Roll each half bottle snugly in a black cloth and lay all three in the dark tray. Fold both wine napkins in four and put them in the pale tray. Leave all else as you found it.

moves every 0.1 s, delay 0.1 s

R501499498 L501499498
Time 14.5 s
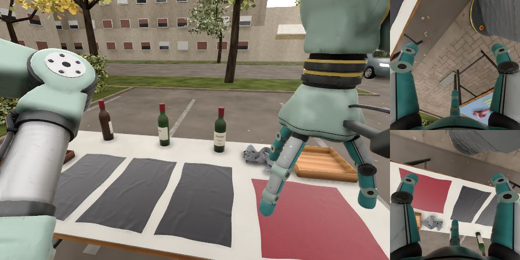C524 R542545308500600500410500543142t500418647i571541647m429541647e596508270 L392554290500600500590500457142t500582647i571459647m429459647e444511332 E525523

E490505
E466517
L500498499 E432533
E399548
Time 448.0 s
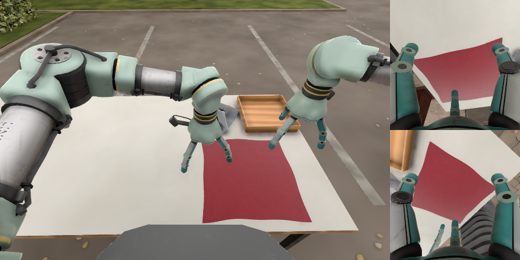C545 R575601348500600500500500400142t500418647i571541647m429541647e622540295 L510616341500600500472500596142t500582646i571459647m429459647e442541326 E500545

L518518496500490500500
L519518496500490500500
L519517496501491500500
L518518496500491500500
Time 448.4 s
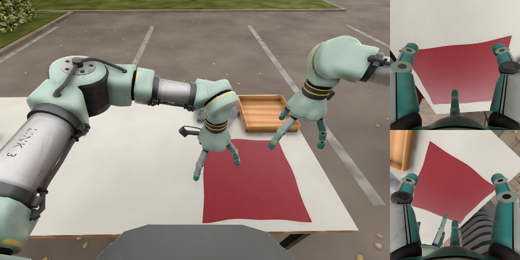C545 R575601348500600500500500400142t500418647i571541647m429541647e622540295 L517623340500600500460500592142t500582646i571459647m429459647e450547327 E500545

L516518496500491499500
L513519496500492499500
L508520498501493500500
L505519498
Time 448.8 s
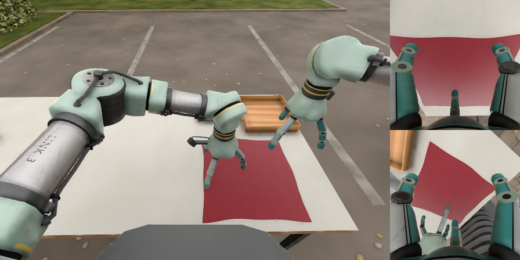C545 R575601348500600500500500400142t500418647i571541647m429541647e622540295 L522631339500600500451500587142t500582646i571459647m429459647e455553327 E500545

L502517499
L501514499500500499500
L500510499
L499505499
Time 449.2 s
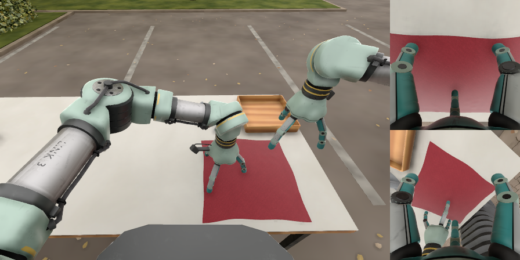C545 R575601348500600500500500400142t500418647i571541647m429541646e622540295 L523637339500600500450500586142t500582646i571459647m429459647e456558326 E500545

L499501499
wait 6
L499499499
L499500499
hold
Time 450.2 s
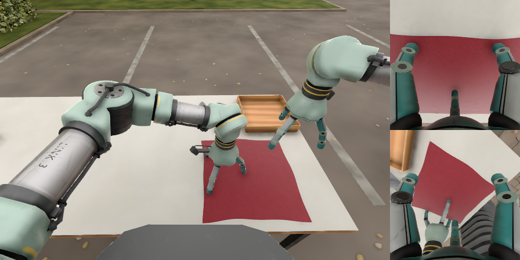C545 R575601348500600500500500400142t500418647i571541647m429541646e622540295 L523638339500600500450500586142t500582646i571459647m429459647e456558326 E500545

L499500499
L499500499
hold
L499500499
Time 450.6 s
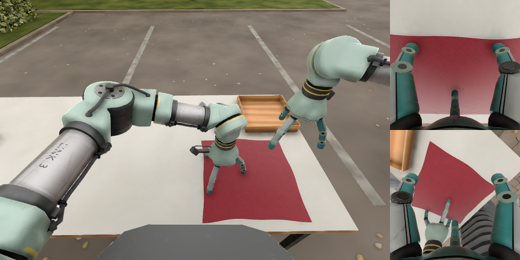C545 R575601348500600500500500400142t500418647i571541647m429541647e622540295 L523638339500600500450500587142t500582646i571459647m429459647e456558326 E500545

hold
L499500499
hold
L499500498
L500500498
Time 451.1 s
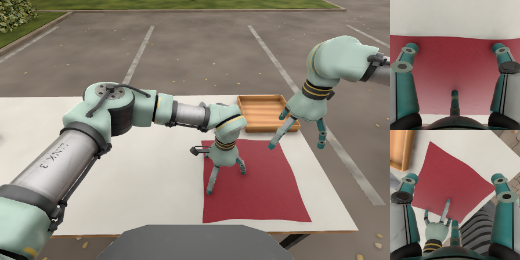C545 R575601348500600500500500400142t500418647i571541647m429541647e622540295 L523638339500600500450500587142t500582646i571459647m429459647e456559326 E500545

hold
L499500499
L499500499
hold
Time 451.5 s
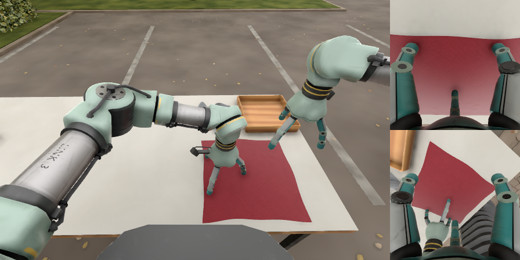C545 R575601348500600500500500400142t500418647i571541647m429541647e622540295 L523639339500600500450500587142t500582646i571459647m429459647e457559326 E500545

L499500499
L499500499
L499500499
L499500499
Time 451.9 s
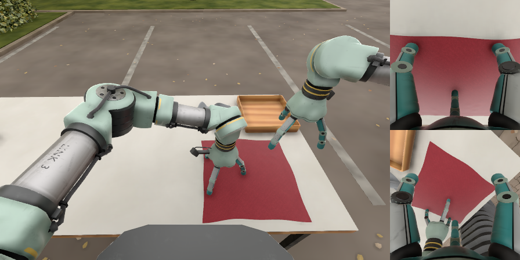C545 R575601348500600500500500400142t500418647i571541647m429541646e622540295 L523639339500600500450500587142t500582646i571459647m429459647e457559326 E500545

hold
L499500499
hold
L499500499t500500501
L499501499i499500500
hold
L499499499i499499500
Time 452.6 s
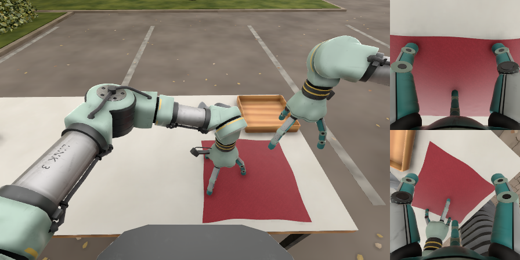C545 R575601348500600500500500400142t500418647i571541647m429541647e622540295 L523640339500600500450500586142t500582647i571459646m429459647e457560326 E500545

hold
hold
hold
Lt500500499
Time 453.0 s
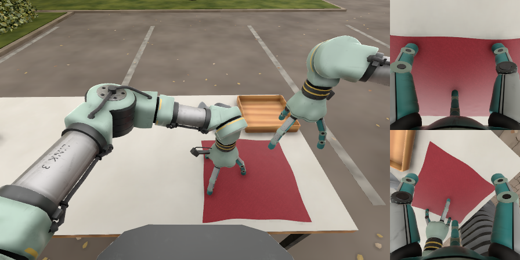C545 R575601348500600500500500400142t500418647i571541647m429541647e622540295 L523640339500600500450500587142t500582647i571459646m429459647e457559326 E500545

hold
L499499499500500500500
L498499499
L497499498i499500501
L495499498
L495499499
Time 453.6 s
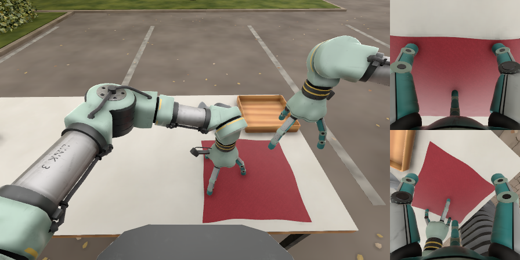C545 R575601348500600500500500400142t500418647i571541647m429541646e622540295 L523640339500600500450500587142t500582646i571458647m429459646e456559326 E500545

L494499499i500501500
L494499499
L494499499i500502500
L494499499
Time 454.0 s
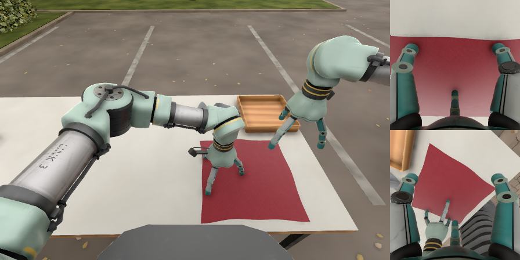C545 R575601348500600500500500400142t500418647i571541647m429541647e622540295 L521640339500600500450500587142t500582646i570458647m429459646e455559326 E500545

L494499499
L494499499i501501500
L494499499
L494499499
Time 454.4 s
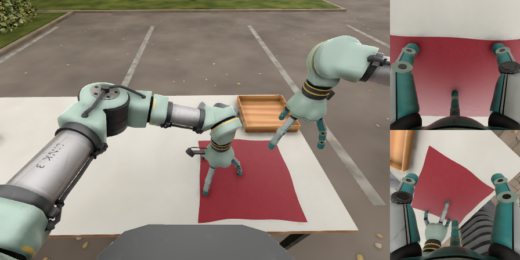C545 R575601348500600500500500400142t500418647i571541647m429541647e622540295 L520640339500600500450500586142t500582646i571459647m429459646e453559326 E500545

L494499499
L494499499
L494499499
L494499499
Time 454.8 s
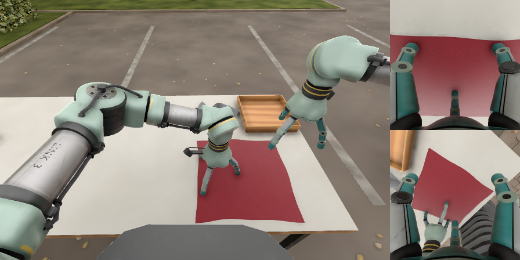C545 R575601348500600500500500400142t500418647i571541647m429541647e622540295 L518640339500600500450500586142t500582646i571459647m429459646e451559327 E500545

L494499499
L494499499
L494499499i499500500
L494499499
